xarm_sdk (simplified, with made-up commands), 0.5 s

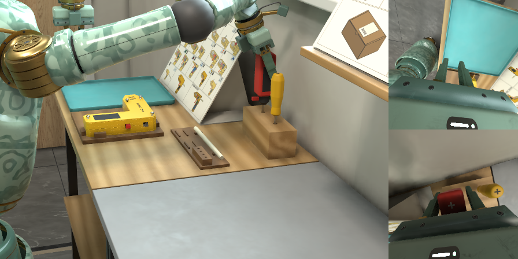R 715 -263 180, 38 -14 -91, -37 -93 -1, 58. L 443 259 161, 0 0 -100, 94 -33 0, 25. Base. Camera -347 -1388 616, 56 75 -36, 81 -59 2
right.set_servo_cartesian([715.1, -263.3, 179.7, -179.4, -24.1, -21.8])
right.set_gripper_position(448)
left.set_servo_cartesian([442.7, 258.6, 160.6, 179.9, 0.0, 70.9])
left.set_gripper_position(190)
base.move(0.0, 0.0, 0.0)

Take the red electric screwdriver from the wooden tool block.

right.set_servo_cartesian([715.3, -263.6, 179.2, -179.4, -24.1, -22.0])
right.set_gripper_position(139)
left.set_servo_cartesian([442.7, 258.9, 160.4, 179.9, 0.0, 70.9])
